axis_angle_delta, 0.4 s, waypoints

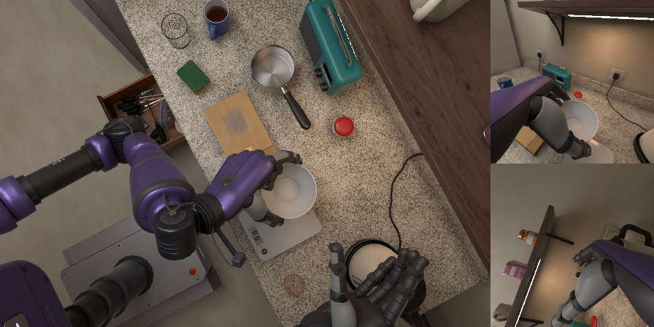R 899 -117 347, 63 76 17, 77 -59 -23, 168, tips 26 -18 216, 37 182 218, 7 183 219, -22 184 213, -49 181 180. L 811 90 182, 46 -45 -76, -71 -70 -2, 96, tips 27 2 218, 26 -162 219, 11 -79 110, -18 -74 98, -39 -73 89. Camera 725 160 1074, 2 5 -100, 89 -46 0

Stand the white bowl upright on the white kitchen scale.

right position: 0.0 0.0 0.0; rotation: -0.71 0.61 -0.36 0.1
left position: -3.4 -7.7 -3.6; rotation: -0.05 0.16 -0.99 5.7; gripper: 8.1; thumb: 0.2 -3.2 0.2; index: 0.2 3.2 0.1; middle: 0.0 0.0 0.0; ring: 0.0 -0.1 -0.1; little: 0.1 0.0 0.0
